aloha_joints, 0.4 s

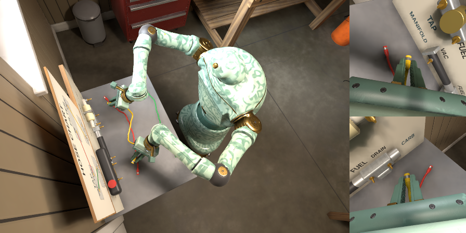R joints 132 24 -110 93 -143 100 67, 684 -164 125, 60 -31 -74, -46 -89 0, 12. L joints 124 30 -100 98 -145 94 92, 681 145 112, 64 12 -76, 60 -70 39, 12. Torso joints 155. Base. Camera 706 325 1134, -27 -27 -93, -89 43 13
[2.169, 0.521, -1.750, 1.712, -2.534, 1.649, 1.602, 0.11, 2.300, 0.416, -1.918, 1.627, -2.489, 1.748, 1.174, 0.11, 0.155, 0.000, 0.000, 0.000]

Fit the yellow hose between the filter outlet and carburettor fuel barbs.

[2.034, 0.489, -1.623, 1.747, -2.586, 1.394, 1.668, 0.01, 2.328, 0.522, -1.863, 1.677, -2.424, 1.629, 0.997, 0.00, 0.155, 0.000, 0.000, 0.000]
